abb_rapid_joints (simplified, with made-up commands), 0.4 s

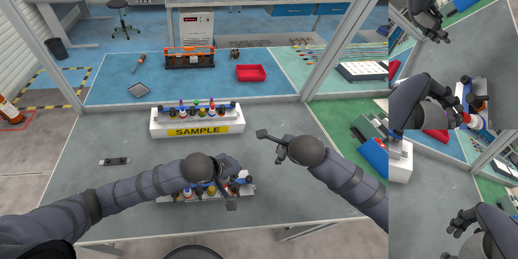R joints 30 48 -48 123 19 -93 75, 480 -239 150, 0 0 -100, 92 -38 0, 30, tips 15 24 124, 23 69 125, 6 70 125, -10 40 66, -21 39 60. L joints 26 17 -61 119 18 -78 24, 379 -63 124, 2 -2 -100, -67 74 -3, 0, tips 15 -40 124, 24 -53 125, 6 -53 125, -10 -40 66, -21 -39 60. Torso joints 849. Base. Camera 125 10 694, 62 8 -78, 14 -99 0
T_ROB_R: MoveAbsJ [30.0,48.1,-47.8,123.2,18.7,-92.8,74.6], v10, fine, tool0;
T_ROB_R: g_MoveTo 30.0;
T_ROB_R: Set_thumb [14.6,24.4,124.1];
T_ROB_R: Set_index [23.4,69.1,125.2];
T_ROB_R: Set_middle [6.3,69.6,125.1];
T_ROB_R: Set_ring [-10.2,40.3,66.0];
T_ROB_R: Set_little [-21.1,39.3,59.8];
T_ROB_L: MoveAbsJ [26.2,16.7,-61.4,119.1,18.0,-78.3,23.5], v10, fine, tool0;
T_ROB_L: g_MoveTo 0.0;
T_ROB_L: Set_thumb [14.9,-39.7,124.2];
T_ROB_L: Set_index [23.9,-53.2,125.3];
T_ROB_L: Set_middle [6.4,-52.7,125.1];
T_ROB_L: Set_ring [-9.7,-40.3,65.8];
T_ROB_L: Set_little [-21.2,-39.1,59.9];
Set_torso [848.8];
Set_base [0.0,0.0,0.0];

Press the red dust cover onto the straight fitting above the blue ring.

T_ROB_R: g_MoveTo 30.2;
T_ROB_R: Set_thumb [14.8,24.2,124.1];
T_ROB_R: Set_index [23.7,69.6,125.1];
T_ROB_R: Set_middle [6.3,69.5,125.1];
T_ROB_R: Set_ring [-10.3,39.9,65.2];
T_ROB_R: Set_little [-21.5,39.3,59.1];
T_ROB_L: MoveAbsJ [25.9,16.8,-61.5,118.7,17.8,-77.7,23.4], v10, fine, tool0;
T_ROB_L: Set_thumb [16.0,-47.6,122.4];
T_ROB_L: Set_index [22.9,-47.9,124.4];
T_ROB_L: Set_middle [6.4,-47.2,124.4];
T_ROB_L: Set_ring [-9.7,-40.3,63.3];
T_ROB_L: Set_little [-20.7,-39.1,57.4];
